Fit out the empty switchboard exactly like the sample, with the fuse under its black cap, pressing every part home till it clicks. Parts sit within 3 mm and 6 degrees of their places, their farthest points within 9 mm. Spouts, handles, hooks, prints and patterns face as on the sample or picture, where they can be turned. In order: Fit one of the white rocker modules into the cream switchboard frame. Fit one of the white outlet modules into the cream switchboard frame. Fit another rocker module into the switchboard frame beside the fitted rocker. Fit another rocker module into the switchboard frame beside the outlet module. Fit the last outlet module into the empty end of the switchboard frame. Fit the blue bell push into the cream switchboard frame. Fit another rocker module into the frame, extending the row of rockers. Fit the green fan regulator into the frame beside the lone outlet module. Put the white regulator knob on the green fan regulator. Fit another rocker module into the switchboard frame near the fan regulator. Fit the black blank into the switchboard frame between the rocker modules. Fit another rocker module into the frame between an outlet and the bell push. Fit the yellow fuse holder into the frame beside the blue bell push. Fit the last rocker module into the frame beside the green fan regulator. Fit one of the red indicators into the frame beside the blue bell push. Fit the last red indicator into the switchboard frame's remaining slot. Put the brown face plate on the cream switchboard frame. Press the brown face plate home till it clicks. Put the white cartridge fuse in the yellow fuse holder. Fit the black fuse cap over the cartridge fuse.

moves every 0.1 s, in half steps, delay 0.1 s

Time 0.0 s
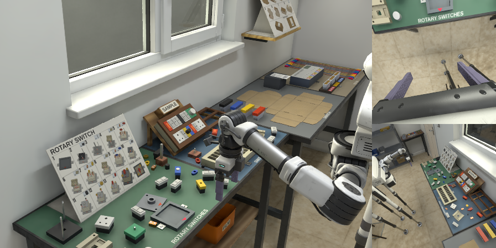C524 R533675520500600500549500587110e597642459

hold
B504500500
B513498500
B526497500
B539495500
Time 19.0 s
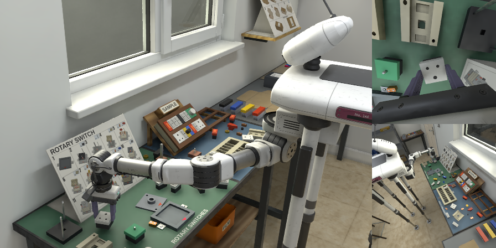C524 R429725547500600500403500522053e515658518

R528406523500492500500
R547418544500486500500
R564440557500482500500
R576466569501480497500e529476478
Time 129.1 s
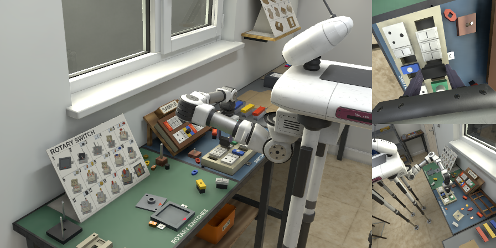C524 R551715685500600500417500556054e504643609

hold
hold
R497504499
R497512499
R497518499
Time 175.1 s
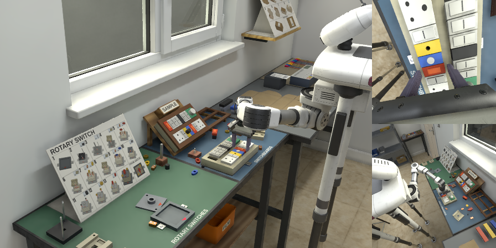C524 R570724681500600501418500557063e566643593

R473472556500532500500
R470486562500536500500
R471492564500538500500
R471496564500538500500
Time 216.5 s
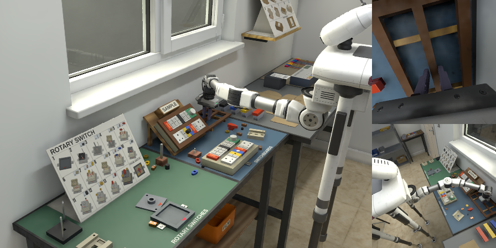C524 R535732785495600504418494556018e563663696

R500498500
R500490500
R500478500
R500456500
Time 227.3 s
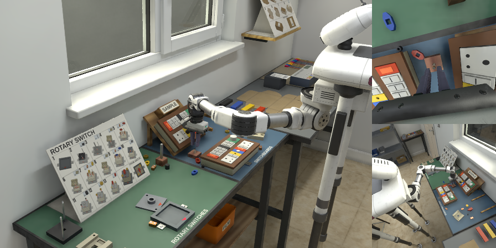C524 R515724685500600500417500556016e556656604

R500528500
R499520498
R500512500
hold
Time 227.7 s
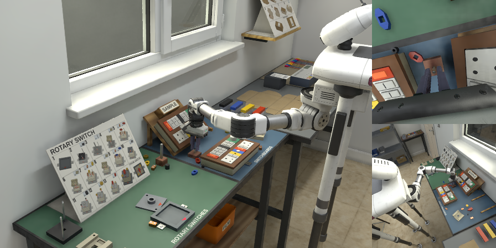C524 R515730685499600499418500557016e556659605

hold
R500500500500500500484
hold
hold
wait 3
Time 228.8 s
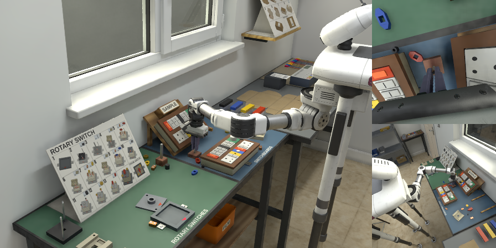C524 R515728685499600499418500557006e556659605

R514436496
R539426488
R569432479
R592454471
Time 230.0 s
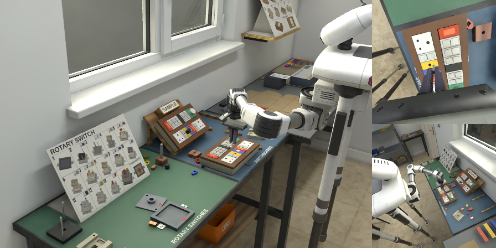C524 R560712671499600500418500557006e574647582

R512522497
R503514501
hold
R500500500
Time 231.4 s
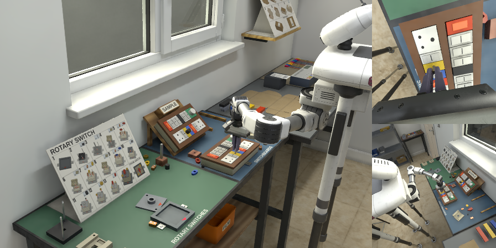C524 R562721670500600501418500557006e575651580

R500516500
R500516500
hold
hold
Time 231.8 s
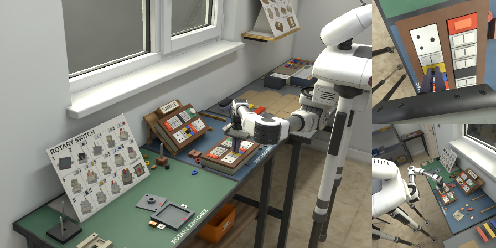C524 R562724670500600501418500557006e574653580

R500502500
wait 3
R500502500500500500510
R500502500500500500509
hold
hold
R500498500
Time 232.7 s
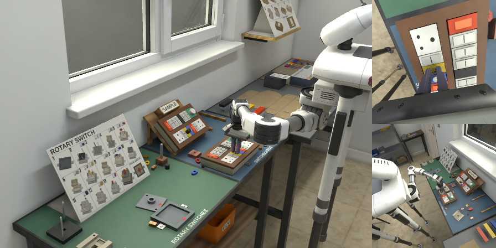C524 R562724670500600501418499557016e574653580

R500490500
R497478499500498500500
R482464497500494500500
R464458494500488500514
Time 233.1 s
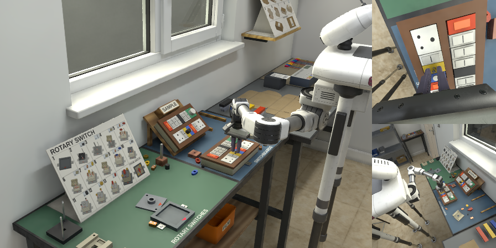C524 R562722670500600501417499556015e574652580

R434464488500480500500
R410476482500472500500
R396488478500468500500
R393496478500466500500
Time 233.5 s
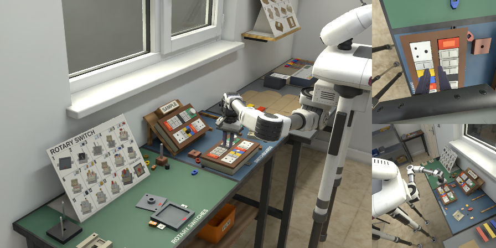C524 R549714668500600501410499544027e575649580

R393500478500466500500
R392500479500466500500
R392500479500466500500
R392502479498466501500
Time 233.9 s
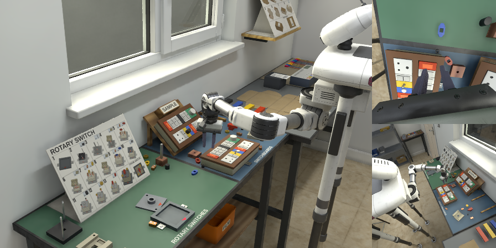C524 R527714663501600501402500521029e571649584

R392502479499466503500
R394502479499466503500
R397504480501466502500
R403510481500470500500
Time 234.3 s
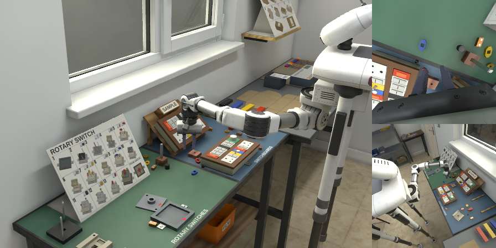C524 R504714659500600500400500496029e565650592

R421516485498476501500
R439522488499480503500
R455532492499486503500
R469538495499490503500
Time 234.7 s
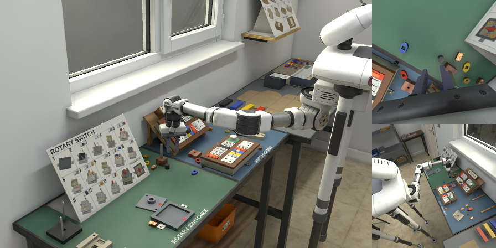C524 R487717656501600500403501477029e559653600

R483536499
R495528499
R500514500500500500500
hold
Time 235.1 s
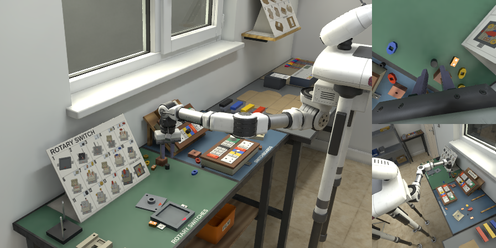C524 R482724655500600500404500473029e557657603

hold
R500508500
R499518498
R499528498
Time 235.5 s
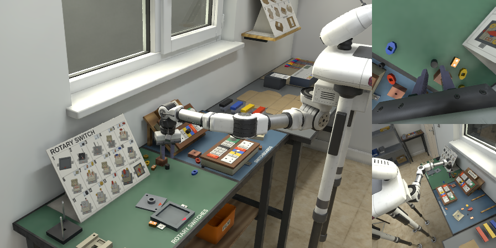C524 R482725655500600500404500472029e557658603

R500532500
R501534502
R498532501
R500528500
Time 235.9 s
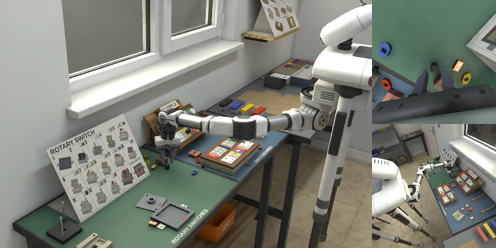C524 R482732655500600500404500472029e557661603

R500522500
R500512500
hold
R500500500
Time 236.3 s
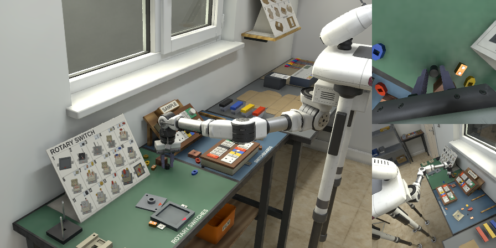C524 R482736655500600500404500473029e556664604

R500500500500500500471
hold
hold
hold
hold
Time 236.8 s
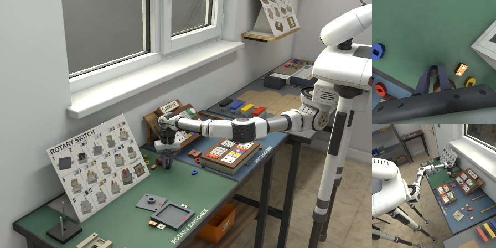C524 R482736655500600500404500473021e556664604

hold
R500494500
R500486500
R500470500
R500450500
R505428501
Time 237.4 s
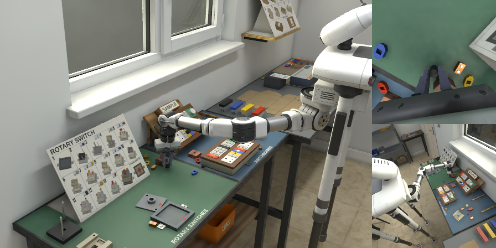C524 R482733655500600500404500473021e557662603

R511410503
R531410505
R556422511502502499500
R581444514e532470455
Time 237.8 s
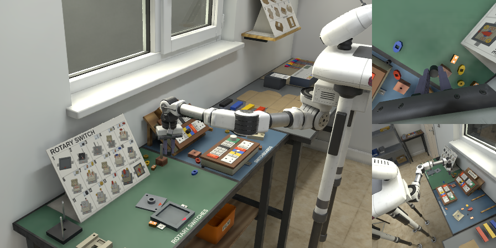C524 R485716656499600500404500473021e559653601

R595466518499504498500
R603486520499504498500
R607496522499504498500
R607500522
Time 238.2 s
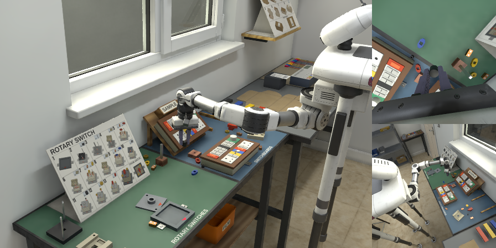C524 R504708659499600500403499475021e566647592

R606502521502504499500
R606502521502504499500
R607502522
R607502522501504497500
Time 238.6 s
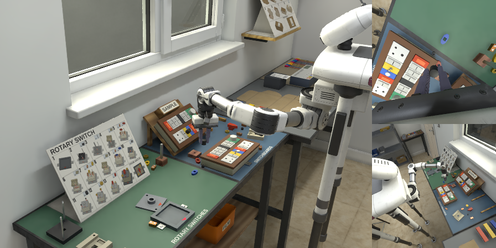C524 R526707663499600500403499478021e573644584

R607502522
R599502522500504500500
R588502519
R575502516
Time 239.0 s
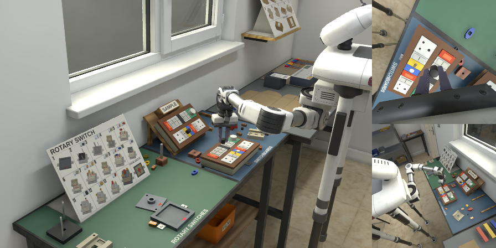C524 R546708667500600500402500479021e577641581

R561504512501502497500
R542510508
R519516505
R507514503
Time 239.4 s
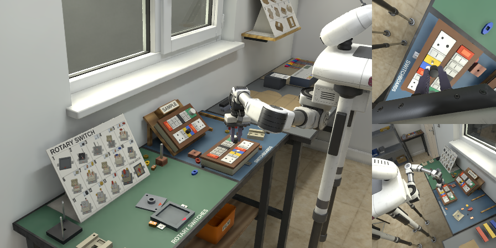C524 R562709670500600500402500481021e578640580

R501508502
hold
hold
hold
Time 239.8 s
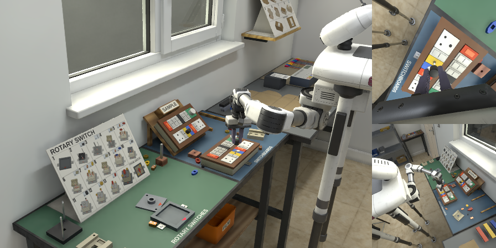C524 R563711670500600500402500481021e577641581

R498506501
R498512504
R499520503
R500526500501500502500e495520499
R500526500
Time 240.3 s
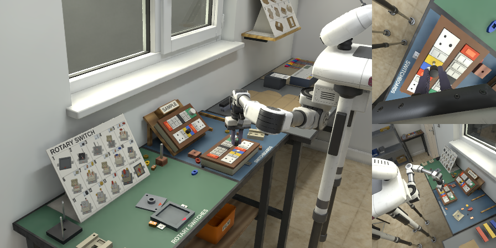C524 R562713670500600500402500481021e576642581

R500524500
R500522500
R500520500
R500520500
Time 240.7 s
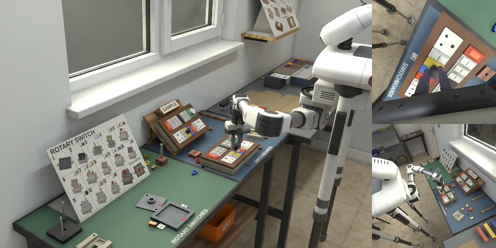C524 R562718670500600501402500481021e575646581

R499520498
R499520498
R500520500
R500520500
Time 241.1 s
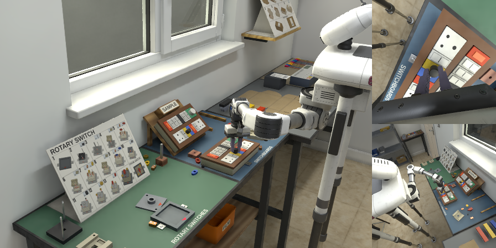C524 R562722670500600501402500481021e575648581

R498524501
R498526501
hold
R500526500499500498500
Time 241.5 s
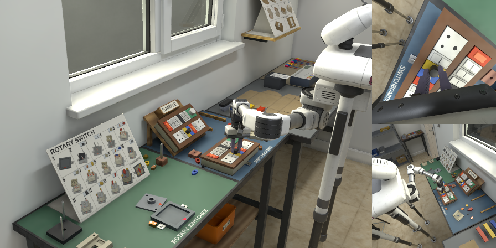C524 R562723670499600501402499481021e574648581

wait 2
R498516501
R498508501
R500502500
R500496500
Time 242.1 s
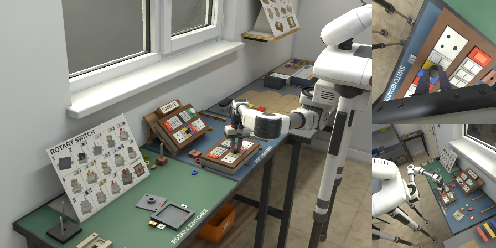C524 R562723670500600500402500481021e574648581

hold
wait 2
R498496501500500500510
R500496500500500500509
hold
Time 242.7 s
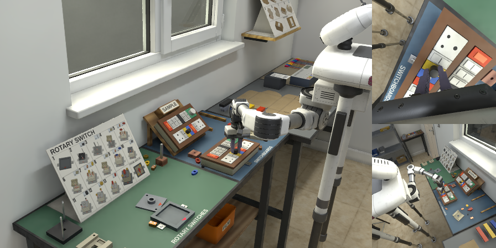C524 R562723670500600501402500481021e574648581

hold
R500498500
hold
R500496500
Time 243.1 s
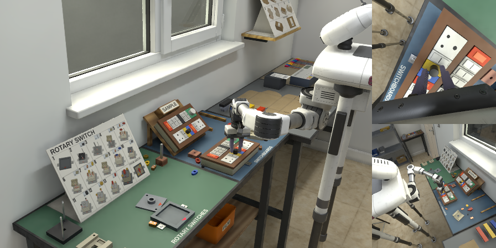C524 R562723670500600501402500481030e574647581

R500488500
R500470500
R500448500
R509430495500500500540
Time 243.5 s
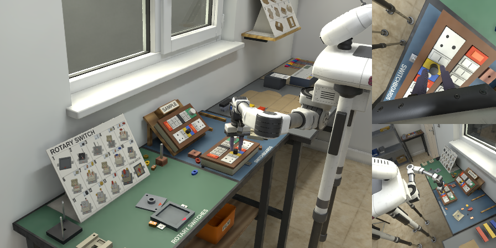C524 R562719670500600501402500481030e575646581

R523418484500500500540
R532420479500500500540
R533430478500500500540
R529448483499500498540
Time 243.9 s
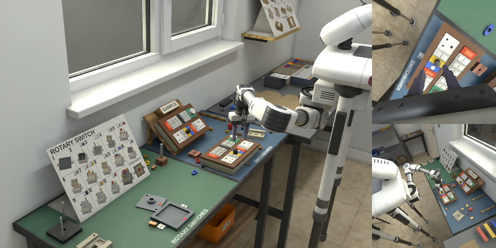C524 R565705668499600501402499481042e581638578

R521468488499500498540
R510484494499500498540
R503494498
hold
